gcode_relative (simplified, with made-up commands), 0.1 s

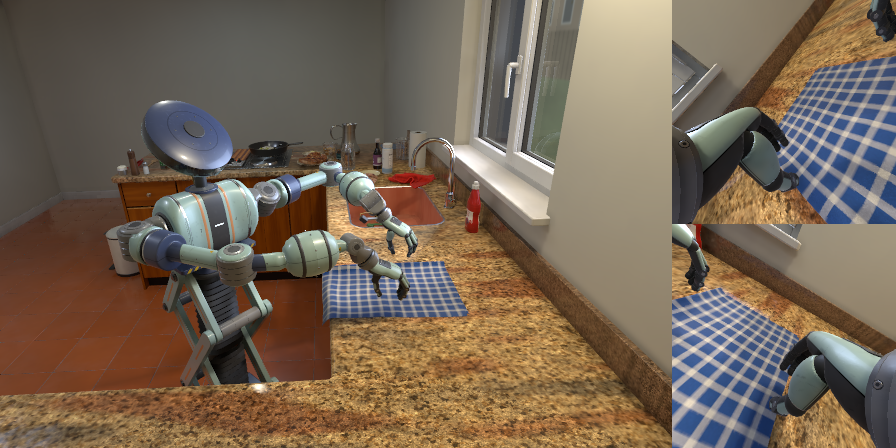R 600 264 75, -5 11 -99, 72 69 4, 44, tips 15 18 124, 21 77 125, 4 76 125, -13 77 121. L 473 506 76, 3 12 -99, -96 -29 -6, 44, tips 15 -17 125, 21 -76 125, 4 -76 125, -13 -77 122. Camera 1242 -621 771, -64 66 -39, 73 68 -3

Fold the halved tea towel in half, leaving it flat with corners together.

T1 G91 G1 X1.4 Y2.9 Z-2.5 A0.6 B0.2 C-0.1 S44.0
T2 G91 G1 X-3.5 Y-8.4 Z-2.9 A-0.8 B-0.2 C3.7 S44.1
